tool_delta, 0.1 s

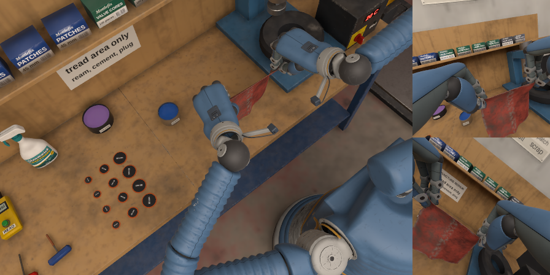R 151 991 742, -24 91 35, -61 -42 67, 0, tips 20 64 198, 37 76 198, 7 80 198, -22 81 194. L -31 992 609, 10 84 53, 52 41 -75, 0, tips 26 -63 199, 38 -84 201, 7 -83 198, -22 -81 194. Camera 2170, -8 90 43, 100 9 0

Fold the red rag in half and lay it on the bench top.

R497500500500499500500t509525491i500490496m501495498 L498500500500500500500t503473490i498518493m501505498r500500500
